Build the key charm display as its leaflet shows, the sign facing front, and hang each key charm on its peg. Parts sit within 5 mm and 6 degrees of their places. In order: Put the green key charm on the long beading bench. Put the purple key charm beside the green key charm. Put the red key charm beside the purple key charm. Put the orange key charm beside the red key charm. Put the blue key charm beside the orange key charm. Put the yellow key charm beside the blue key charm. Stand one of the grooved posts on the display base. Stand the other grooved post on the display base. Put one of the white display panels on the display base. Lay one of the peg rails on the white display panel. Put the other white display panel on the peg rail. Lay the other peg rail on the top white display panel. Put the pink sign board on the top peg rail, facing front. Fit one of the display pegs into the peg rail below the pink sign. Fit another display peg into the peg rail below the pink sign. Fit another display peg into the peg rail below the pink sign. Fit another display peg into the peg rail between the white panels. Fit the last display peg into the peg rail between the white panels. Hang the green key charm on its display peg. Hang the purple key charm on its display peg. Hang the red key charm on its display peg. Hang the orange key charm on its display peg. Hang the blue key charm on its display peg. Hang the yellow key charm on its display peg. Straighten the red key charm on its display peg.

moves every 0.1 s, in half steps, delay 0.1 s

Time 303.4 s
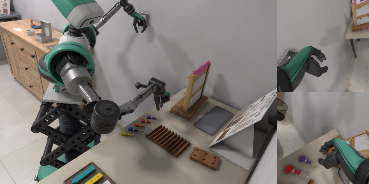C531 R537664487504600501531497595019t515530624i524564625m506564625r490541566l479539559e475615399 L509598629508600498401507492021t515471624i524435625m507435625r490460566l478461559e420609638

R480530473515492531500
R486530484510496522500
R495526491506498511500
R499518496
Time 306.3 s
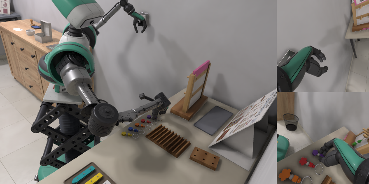C531 R533676484488599507527497596007t515536624i524558625m506558625r490541560l479540555e474619400 L509598629507600498401507492021t515471624i524435625m507435625r490460566l478461559e420609638

R508472510495502491500l500500498
R516462520492504484500t501511497m500495498r500501497l500500498
R526456531486506473500
R535452545481508464500
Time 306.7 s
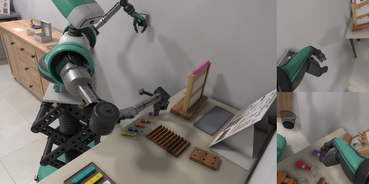C531 R537669487498600501529499596007t515536624i524558625m506558625r490542557l479540552e476617401 L509598629507600498401507492021t515471624i524435625m507435625r490460566l478461559e420609638

R542448557476510456500t501511496i499494498r500501499l500501499
R547446562474512450500t501512495m500494497
R551446565472512446500t501513495i499493498
R551448565472512444500r499501499
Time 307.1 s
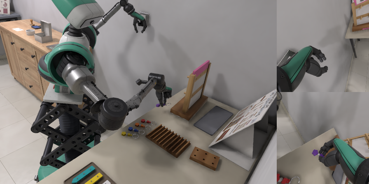C531 R547659498530594483537504593006t515536624i524558625m506558625r490542556l478541551e485617409 L509598629507600498401507492021t515471624i524435625m507435625r490460566l478461559e420609638

R551448567472512444500
R553448566472512444500e555498584
R553450566471512447500
R552450564470512445500
